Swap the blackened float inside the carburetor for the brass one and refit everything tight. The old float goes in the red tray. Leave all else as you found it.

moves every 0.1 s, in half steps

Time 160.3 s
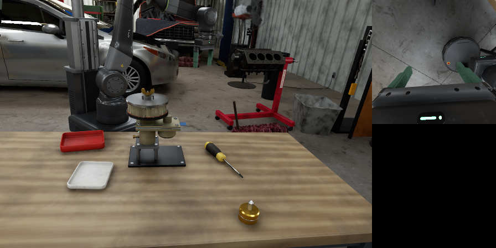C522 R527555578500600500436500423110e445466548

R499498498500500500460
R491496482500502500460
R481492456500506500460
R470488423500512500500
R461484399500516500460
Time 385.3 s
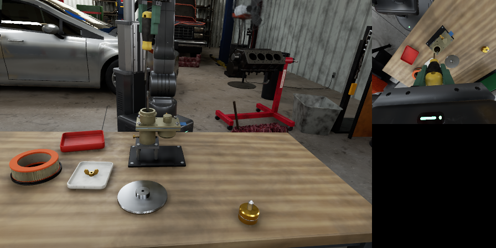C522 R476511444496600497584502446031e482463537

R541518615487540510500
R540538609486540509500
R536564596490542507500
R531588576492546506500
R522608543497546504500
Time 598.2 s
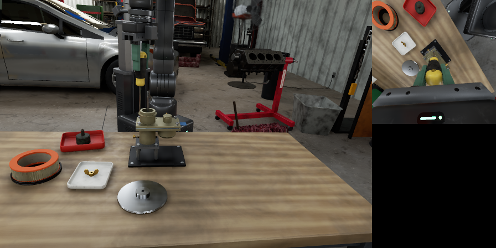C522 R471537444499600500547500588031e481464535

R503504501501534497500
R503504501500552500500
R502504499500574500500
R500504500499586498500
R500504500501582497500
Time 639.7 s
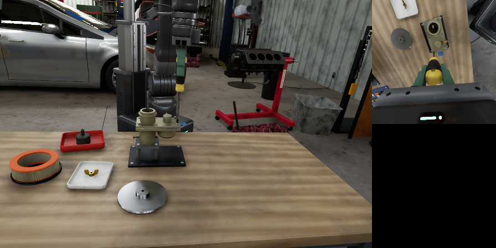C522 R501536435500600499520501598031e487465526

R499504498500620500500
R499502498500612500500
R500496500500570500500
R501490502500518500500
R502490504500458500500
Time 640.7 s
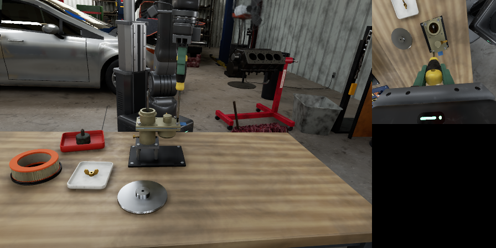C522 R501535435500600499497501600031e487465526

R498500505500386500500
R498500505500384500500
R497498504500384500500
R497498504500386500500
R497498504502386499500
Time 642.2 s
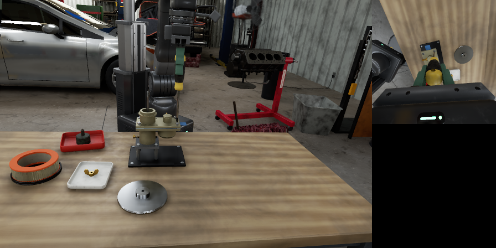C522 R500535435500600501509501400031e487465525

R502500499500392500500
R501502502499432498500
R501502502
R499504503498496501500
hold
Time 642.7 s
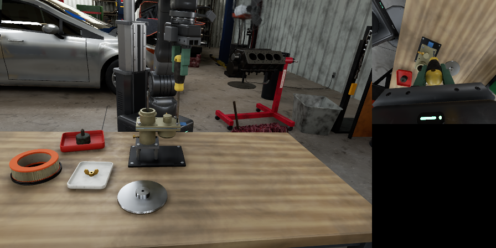C522 R500536435500600501558501418031e487465525

R499504503500500500500
R499506503
hold
R501506502
hold
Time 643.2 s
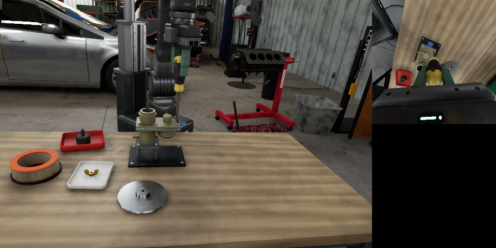C522 R500536435500600500558500418031e487465525

hold
R499504503501548502500
R498504505503596501500
R498504505502614499500
R498504505503616501500
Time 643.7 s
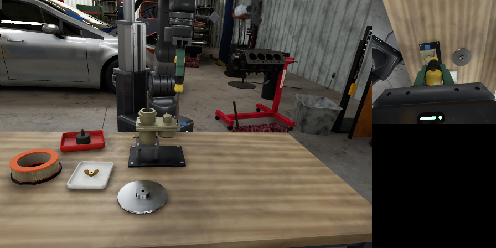C522 R500536435501600500507500400031e487465526

R501504506503616501500
R503504505503616501500
R503504505502618499500
R503504505502618499500
R503504505502616499500
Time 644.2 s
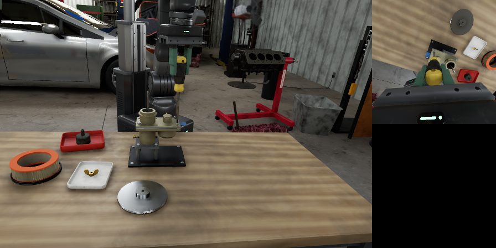C522 R500536436501600499410500456031e486465526

R504504505502616499500
R504504503502618499500
R504504503502618499500
R504504503502616499500
R504504503500616500500
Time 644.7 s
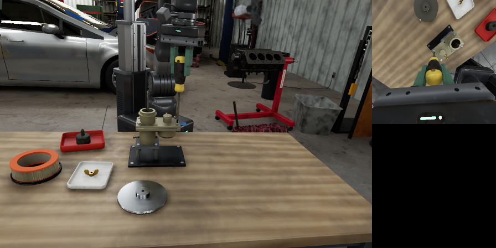C522 R501537436500600499418501557031e486465527

R503504501500616500500
R502504499502616499500
R502504499502618499500
R502504499500618500500
R502504499500616500500
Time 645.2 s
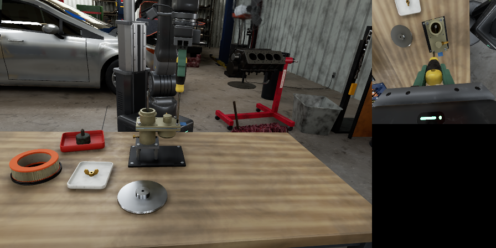C522 R501537435500600499501501600031e487465526

R502504499500616500500
R500504500500618500500
R500502500500610500500
R500496500500568500500
R500490500500518500500
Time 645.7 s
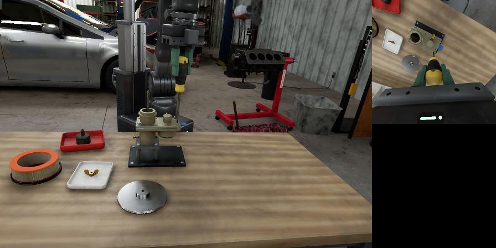C522 R501536435499600500581501559031e487465525

R501490502500458500500
R500494504500410500500
R501498506500390500500
R501498506500386500500
R502498504500386500500
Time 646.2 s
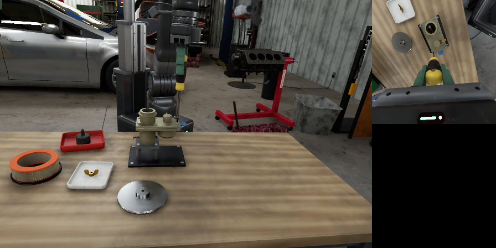C522 R501535435500600499519501598031e487465526

R500498504500384500500
R500498504500384500500
R498498505500386500500
R497498504500386500500
R497498504500384500500
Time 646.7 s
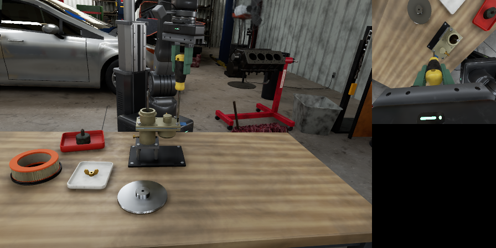C522 R501535436501600499423501564031e486465527

R496498502500384500500
R496500502500386500500
R498500501500386500500
R498498501500384500500
R497498499500384500500
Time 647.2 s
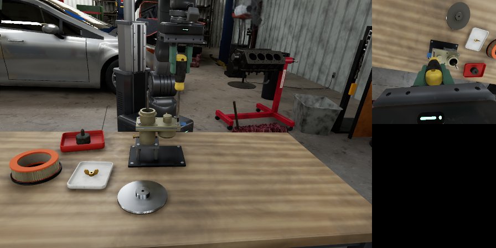C522 R500535436501600501412501453031e486465526

R497498499500386500500
R497500499500386500500
R500500500498384501500
R500498500498384501500
R502498499500384500500
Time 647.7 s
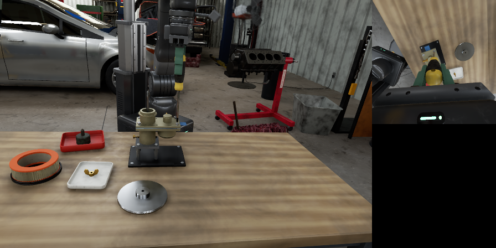C522 R500535435500600501499501400031e487465526

R502498499500384500500
R502500499500394500500
R501506502500434500500
R501512502500474500500
hold
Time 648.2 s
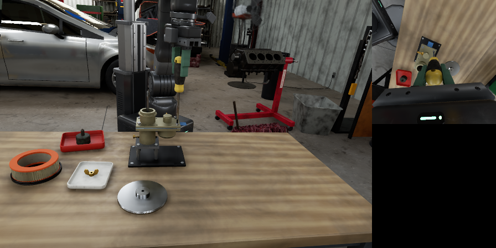C522 R500537434500600500558500419031e487465525

R499504503
hold
hold
R499504503500548500500
R498504505500596500500
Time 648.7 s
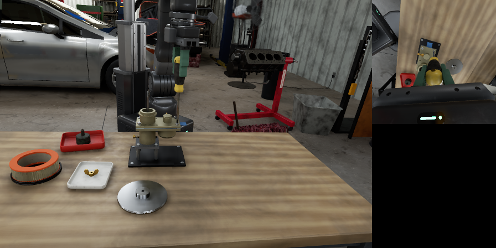C522 R500537435500600500547500412031e487465525

R498504505502616499500
R500504504503618501500
R502504504503618501500
R503504505502618499500
R501504506500618500500
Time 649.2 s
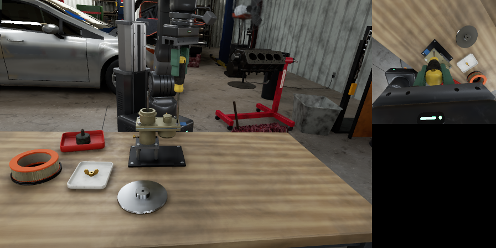C522 R500537435500600500446500416031e487465526

R503504505502618499500
R502504504502616499500
R504504503502616499500
R504504505500618500500
R504504503500618500500
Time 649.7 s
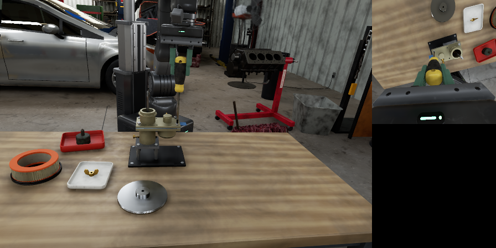C522 R501537436500600499402500518031e486465527

R504504503501618497500
R503504501501618497500
R504504500500618500500
R504504500500618500500
R502504499500616500500
